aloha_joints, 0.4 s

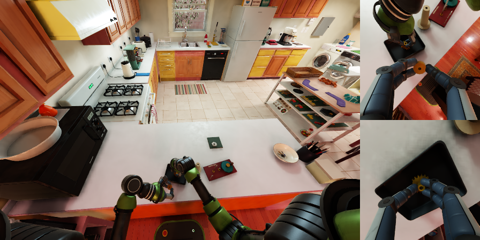R joints -28 -5 102 14 -59 159, 449 5 946, 0 0 -100, -70 -72 0, 4, tips 0 -12 145, 12 9 147, -12 10 147. L joints -10 -26 135 54 -106 54, 322 50 1078, 36 -45 -82, -76 -65 2, 15, tips 0 18 145, 12 -14 145, -12 -15 145. Torso joints 800. Base. Camera 128 10 1808, 69 -5 -72, -6 -100 1
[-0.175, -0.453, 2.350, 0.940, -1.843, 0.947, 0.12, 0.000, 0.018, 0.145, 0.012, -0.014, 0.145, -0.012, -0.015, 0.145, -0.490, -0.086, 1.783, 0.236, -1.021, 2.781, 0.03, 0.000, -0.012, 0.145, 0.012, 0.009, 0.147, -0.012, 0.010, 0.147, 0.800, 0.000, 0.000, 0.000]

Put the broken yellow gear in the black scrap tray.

[-0.175, -0.453, 2.351, 0.940, -1.843, 0.946, 0.00, 0.000, 0.009, 0.142, 0.012, -0.005, 0.142, -0.012, -0.007, 0.142, -0.490, -0.086, 1.784, 0.236, -1.022, 2.782, 0.10, 0.000, -0.018, 0.145, 0.012, 0.014, 0.147, -0.012, 0.009, 0.147, 0.800, 0.000, 0.000, 0.000]
